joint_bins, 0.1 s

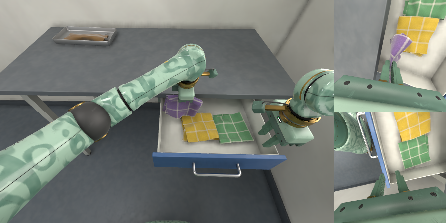R joints 107 72 -110 132 107 -92 -1, 375 -298 914, 6 0 -100, 100 -1 6, 29. L joints 70 -7 -61 67 75 -118 8, 565 -61 891, 28 0 -96, -96 1 -28, 6. Torso joints 296. Base. Head 0 52. Camera 158 0 1324, 62 0 -79, 0 -100 0

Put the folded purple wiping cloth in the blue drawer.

128 128 128 128 128 128 128 68 126 128 126 127 124 132 124 15 128 128 128 128 128 128
